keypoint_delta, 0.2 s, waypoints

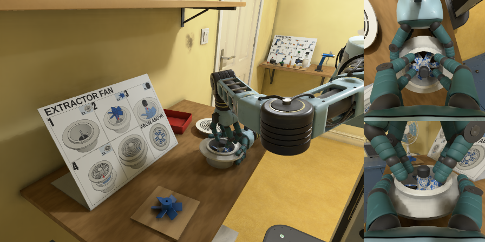R 164 477 734, -80 11 -58, -59 -1 81, 112, tips 20 -68 130, 19 70 129, -19 70 130, -19 -70 129. L 167 436 733, 16 98 10, 53 0 -85, 35, tips 18 26 131, 19 -25 131, -19 -25 131, -19 25 131. Base. Camera 520, 1 45 89, 100 -2 0

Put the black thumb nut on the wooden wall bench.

R499503501502503499501504499t498501500i500500500m500501500r500500500 L499501500499499504503499496m500500500r500501500 B500500500
